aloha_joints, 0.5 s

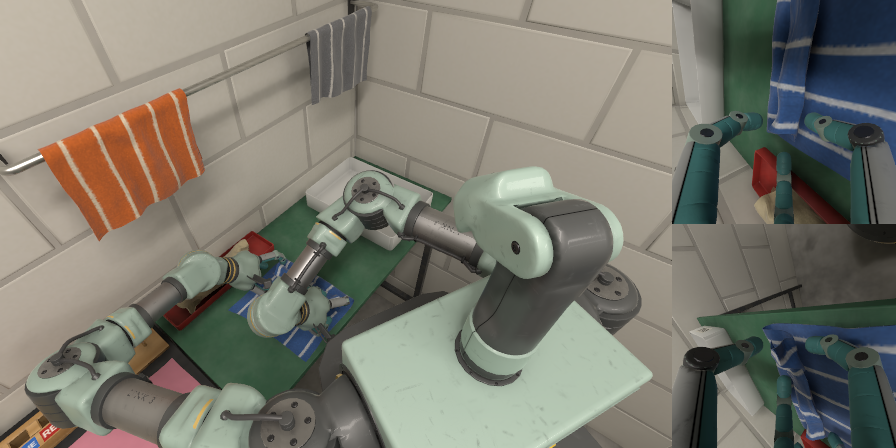R joints 91 -22 -117 91 137 -132 91, 373 46 861, 29 -60 -74, 41 78 -47, 53, tips 0 -34 146, 30 17 146, -30 17 147. L joints 73 52 -92 101 108 -41 24, 537 140 861, 26 -66 -70, -83 22 -52, 53, tips 0 34 146, 30 -18 146, -30 -18 146. Torso joints 348. Base. Camera -64 210 1625, 64 -27 -72, -42 -91 -3
[1.272, 0.903, -1.599, 1.766, 1.881, -0.715, 0.421, 0.37, 0.000, 0.034, 0.146, 0.030, -0.018, 0.146, -0.030, -0.018, 0.146, 1.595, -0.387, -2.036, 1.596, 2.385, -2.304, 1.591, 0.37, 0.000, -0.034, 0.146, 0.030, 0.017, 0.146, -0.030, 0.017, 0.147, 0.348, 0.000, 0.000, 0.000]

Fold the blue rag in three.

[1.332, 0.926, -1.636, 1.800, 1.878, -0.801, 0.506, 0.37, 0.000, 0.034, 0.146, 0.030, -0.017, 0.146, -0.030, -0.018, 0.146, 1.578, -0.363, -1.958, 1.611, 2.376, -2.307, 1.589, 0.37, 0.000, -0.034, 0.146, 0.029, 0.017, 0.146, -0.030, 0.017, 0.147, 0.349, 0.000, 0.000, 0.000]
